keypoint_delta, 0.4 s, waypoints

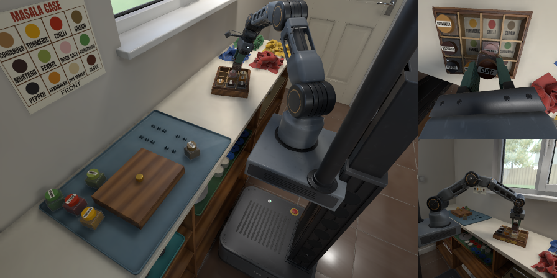R 168 562 1211, -31 95 -2, -6 0 100, 35. Base. Camera 703, 1 69 72, 100 -2 0

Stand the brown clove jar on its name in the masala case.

R545511556508500498494499478 B500500500
